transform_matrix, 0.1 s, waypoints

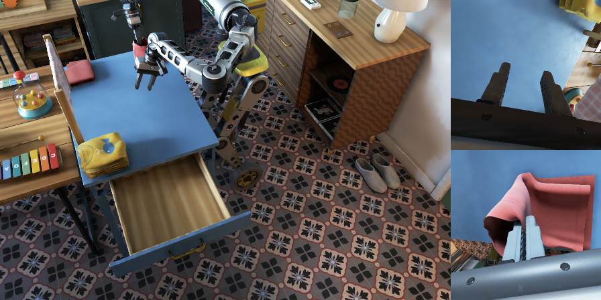R 374 -270 893, 1 39 -92, -3 -92 -39, 4. L 470 148 961, 42 -2 -91, 91 -3 42, 42. Base. Camera 680 1362 1949, -28 -59 -76, -90 43 0
right matrix: 0.999 -0.033 0.011 0.374 -0.034 -0.921 0.389 -0.270 -0.003 -0.389 -0.921 0.893; gripper: 0.004
left matrix: 0.034 0.906 0.422 0.470 0.999 -0.030 -0.016 0.148 -0.002 0.422 -0.907 0.961; gripper: 0.042
base: 0.000 0.000 0.000

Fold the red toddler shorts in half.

right matrix: 0.999 -0.031 0.012 0.374 -0.033 -0.896 0.443 -0.281 -0.003 -0.443 -0.897 0.889; gripper: 0.001
left matrix: 0.033 0.909 0.416 0.469 0.999 -0.028 -0.018 0.150 -0.005 0.417 -0.909 0.961
